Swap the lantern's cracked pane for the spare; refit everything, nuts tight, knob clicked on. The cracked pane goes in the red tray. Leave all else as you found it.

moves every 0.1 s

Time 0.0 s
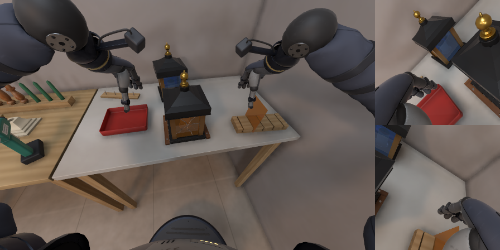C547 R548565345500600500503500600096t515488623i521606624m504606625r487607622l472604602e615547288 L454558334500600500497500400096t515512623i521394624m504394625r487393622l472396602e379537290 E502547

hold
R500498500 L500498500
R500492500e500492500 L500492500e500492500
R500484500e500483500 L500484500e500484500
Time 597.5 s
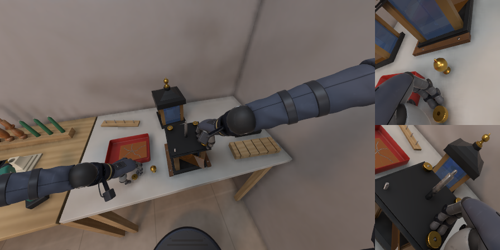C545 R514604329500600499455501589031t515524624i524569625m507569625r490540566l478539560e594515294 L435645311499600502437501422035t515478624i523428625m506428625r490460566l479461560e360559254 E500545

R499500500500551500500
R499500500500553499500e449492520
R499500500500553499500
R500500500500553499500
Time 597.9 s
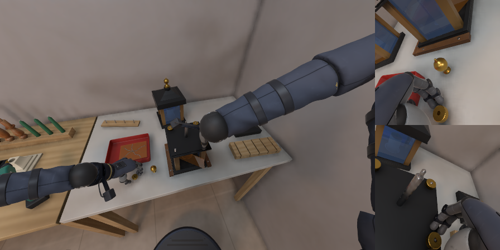C545 R514603329499600500520500598031t515524624i524569625m507569625r490540566l478539559e576513302 L436645311499600502437501422035t515478624i523428625m506428625r490460566l479461560e360559254 E500545

R500501499500553499500e461514518
R500501499499553499500
R500501499499554500500 Lt499500501
R499501500499553500500t500503500i500497500m500497500e472507507
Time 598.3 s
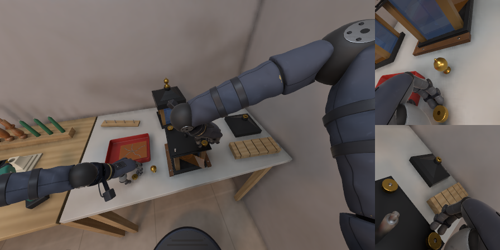C545 R514603329500600501588500547031t515524624i524569625m507569625r490540566l478539560e562519309 L436645311499600502437501422034t515478624i523428625m506428625r490460566l479461560e360559254 E500545

R499501500499546500500t500504500i500496500m500495500
R499501499499538499500i500496500m500495500e476490496
R500501499499533500500t500503500i500496500e461468482
R500498501500523500500t500501500i500499500e466468481
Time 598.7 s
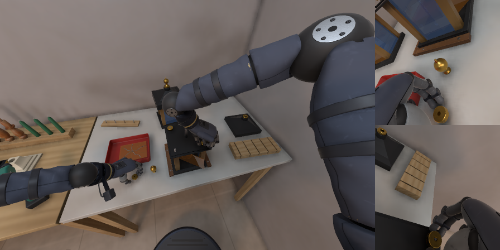C545 R513604328500600499599500489022t515527624i524565625m507564625r490540566l478539559e549514306 L436645311499600502437501422035t515478625i523428625m506428625r490460566l479461560e360559254 E500545

R499498501501510500500t502519494i498491497m499491496r500500499l501500499
R500500501t505537484i497482493m499482491r500500497l501500497
Rt506541479i496478491m499479489
Rt505537482i497480492m499482491r500500497l501500497 Lt499500499
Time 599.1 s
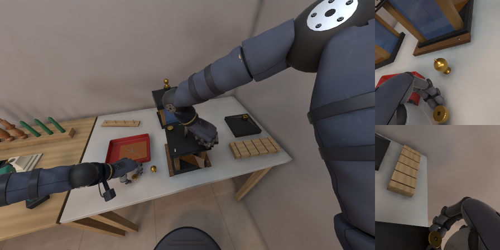C545 R513604329500600500598500480017t515531623i523563625m507563624r490540563l479539557e545511304 L436645311499600502437501422034t515478625i523428625m506428625r490460566l479461560e360559255 E500545

Rt504533485i498482494m498483493r500500497l501500498
R501500500500492500500t504529488i498485495m498486494l500500498e506502501
R501500500499472500500t503521493i498489497m500489496r500500497l500500498e518506504
R501500500499455500500t502513496i498494498m500494498l500500498e529510507
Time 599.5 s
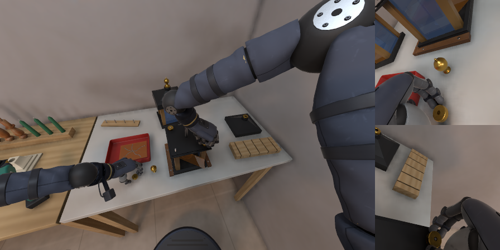C545 R514603329500600500600500498017t516531624i524563625m506562625r491540560l479539555e549511305 L436645311499600502437501422034t515477624i523428625m506428625r490460566l479461560e360559254 E500545

R501501500500448500500t500507498i499496499m500496499r500501497l500501498e537515509
R501501501500447500500t499506498i499497499m500497499l500501498e540514506
R500500501500447501500r499501498l500501498e543513502
R500500501501447501500t499511498i500495499r499501499 Lt499501500
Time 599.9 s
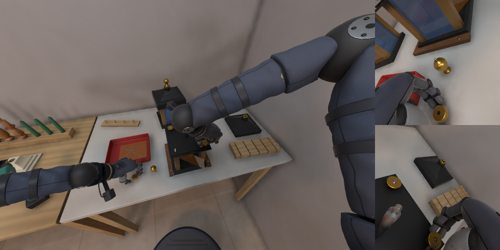C545 R514604329500600499573500568019t516529624i523564625m506562625r491541557l479540552e565517308 L436645311499600502437501422034t515477624i523428625m506428625r490460566l479461560e360559255 E500545

R500501500501447501500t500517495i499492497m500493497l500501499
R500500500500448500500t501523492i499489497m500490496r500502499 Lt499500501
R499500500500448500500t501521493i498491497m500491496e549504482
R500501501500447500500t501519494
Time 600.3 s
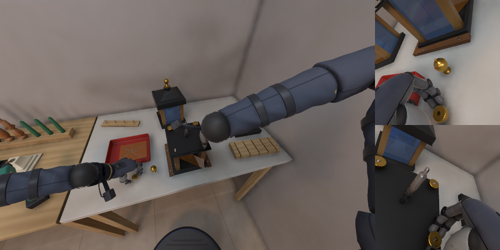C545 R514604329500600499504501600017t515530624i524563625m506562625r490542556l478541551e585518302 L436645311499600502437501422034t514478625i523428625m506428625r490460566l479461560e360559255 E500545

R500500500500447500500t501517495i499492498m500492497e546507476
R500500500500451501500t500515496i499493498m500493498
R499501500500459501500t500514496m500494498e522500484
R499501500500466501500t500512496i499494498m500494498
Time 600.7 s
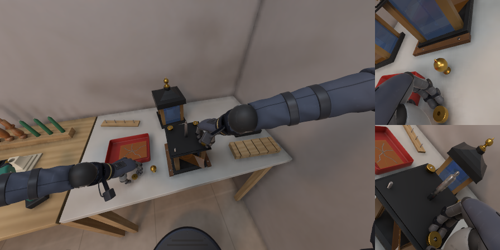C545 R514603329500600500438500579018t515530624i524563625m506563625r490543556l478541551e600520293 L436645311499600502437501422034t514478625i523428625m506428625r490460566l479461560e360559254 E500545

R499501500500469500500t500510497i499495498m500495498 Lt500500499
R499500500500471500500t500509497i499496499e506504497
R499500500500473500500t500511497e512522502
R500500500500474501500t501516495i499494498m500493497e518538504 Lt500501500
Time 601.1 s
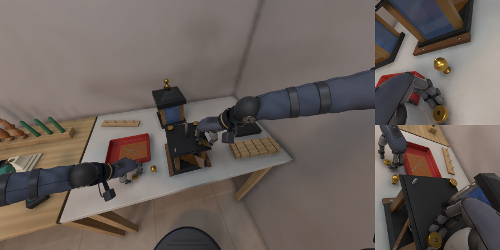C545 R514603329501600500411501546019t514529624i523563625m506562625r490543556l478541551e603522292 L436645311499600502437501422034t515477624i523428625m506428625r490460566l479461560e360559255 E500545

R500500500500473501500t502519494i499493498
R500500500500469500500t501517495
R499500500500464500500t501512497i499495499m500495498
R499500500500460500500 Lt501500501
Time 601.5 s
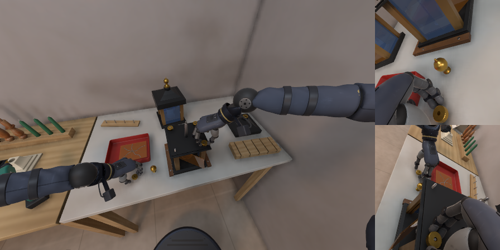C545 R514603329500600500400500504018t515530624i524563625m507563625r490543556l478541551e606537295 L436645311499600502437501422035t515478624i523428625m506428625r490460566l479461560e360559254 E500545

R499501500500454500500
R499501500500449500500t500514496i499494498m499494498e471518525
R499501500500447500500i499493498
R499501500500446500500e459507525
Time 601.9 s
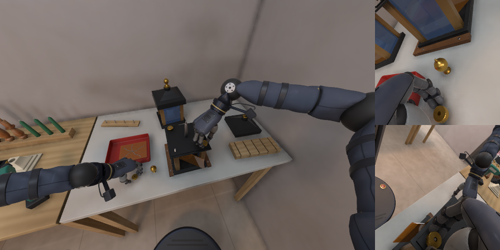C545 R514604329500600500416500445018t515530624i524563625m506563625r490543556l478541551e596546305 L436645311499600502437501422034t515478625i523428625m506428625r490460566l479461560e360559254 E500545

R500501500500446500500i499494498
R499501500501447499500e455501520
R499501500501447499500t500513496
R500500500501447499500e460495512
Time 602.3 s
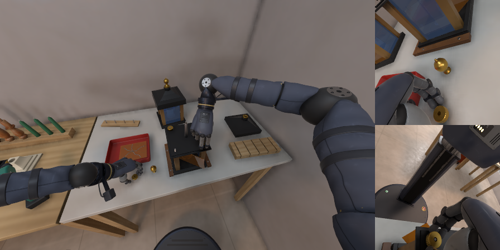C545 R514604329499600500479500402018t515530624i524563625m505562625r490543556l478541551e578548313 L436645311499600502437501422034t515478625i523428625m506428625r490460566l479461560e360559254 E500545

R499501500501447499500e460480508
R500501500501452499500t500510498i499496499m500497499e465472504
R500500500501470499500t500503500i500499500m500499500
Rt499499500i500501500m500501500 Lt500500499
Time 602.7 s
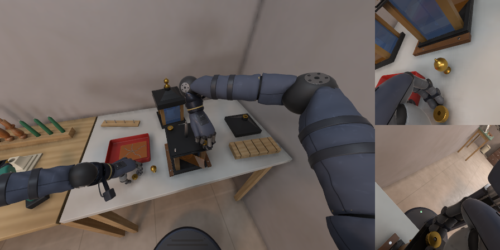C545 R514603329499600499550500413019t516529624i524564625m505562625r490543556l478541551e566540315 L436645311499600502437501422034t515477625i523428625m506428625r490460566l479461560e360559255 E500545

R501500500501498499500t499498500i500502500m500502500
Rt499497500i500503500m500504500
Rt499497500i500504500m500504500
Rt500497500
